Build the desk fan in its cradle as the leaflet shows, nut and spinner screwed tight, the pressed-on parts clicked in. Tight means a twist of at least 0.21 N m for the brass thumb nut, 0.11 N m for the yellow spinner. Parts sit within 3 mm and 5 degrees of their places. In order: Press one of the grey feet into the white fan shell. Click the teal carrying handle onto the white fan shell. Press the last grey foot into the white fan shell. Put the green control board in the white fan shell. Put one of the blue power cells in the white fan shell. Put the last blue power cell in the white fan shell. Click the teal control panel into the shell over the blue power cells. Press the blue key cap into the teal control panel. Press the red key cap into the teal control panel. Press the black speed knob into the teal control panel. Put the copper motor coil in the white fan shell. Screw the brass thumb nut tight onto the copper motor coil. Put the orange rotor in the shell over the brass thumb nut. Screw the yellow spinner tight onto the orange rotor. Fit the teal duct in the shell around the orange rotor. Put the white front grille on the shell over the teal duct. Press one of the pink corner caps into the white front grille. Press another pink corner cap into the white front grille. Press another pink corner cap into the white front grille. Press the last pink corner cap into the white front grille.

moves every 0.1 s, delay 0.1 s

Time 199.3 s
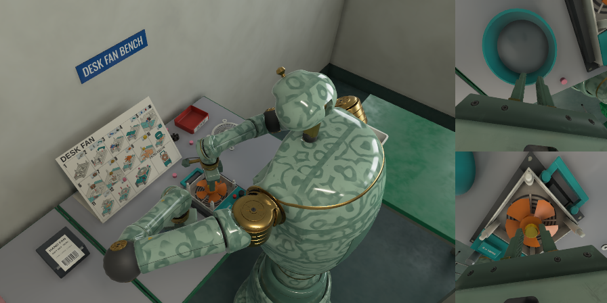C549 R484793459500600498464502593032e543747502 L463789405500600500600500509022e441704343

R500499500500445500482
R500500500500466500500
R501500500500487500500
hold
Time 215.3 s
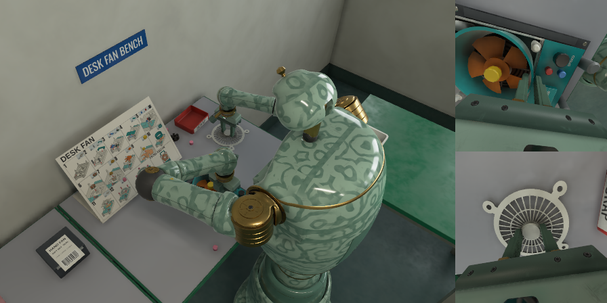C549 R500806541500600498419501558037e568749518 L498796449500600500576500435013e447713405

R497472482500501500500 L492471501
R494472469 L482474503500500500521
R492474460500501499500 L469483505
R491476455500502499500 L458490507
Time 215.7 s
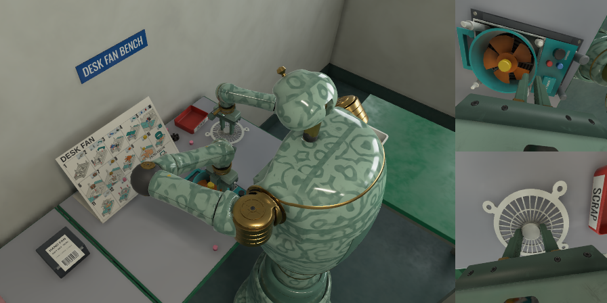C549 R499796534499600499419500559037e570748519 L495785450500600501576500435017e445705402

R491477454500502500500 L453493508
R491477453e487496498 L451494508
R491477453499502500500 L451496508
R490479452 L451499508
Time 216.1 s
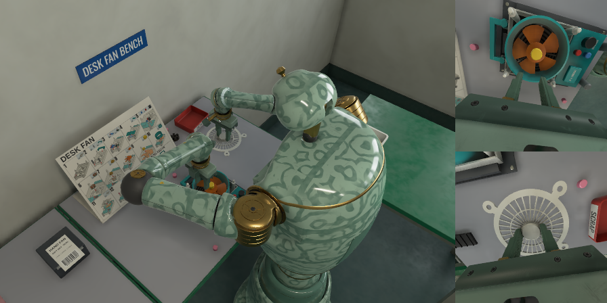C549 R495785512499600500421500561037e564745519 L473781454500600500576500435034e441703391

R490484451500502500500 L452505508
R490490449500502500500 L453511508
R490495448e475497486 L454515508500500501500
R489498447500502500500e474500482 L454518508
